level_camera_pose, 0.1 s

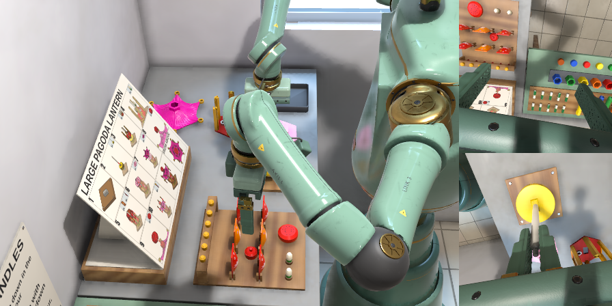R 47 1014 1154, 0 100 1, -100 0 9, 11. L 2 828 712, 0 100 0, -21 0 -98, 110. Base. Camera 1220, -4 70 71, 100 5 0
R512754538500600501400500509011 L501707428500600500479500402110 B500500500

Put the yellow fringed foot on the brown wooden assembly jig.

R512755539500600500400500509000
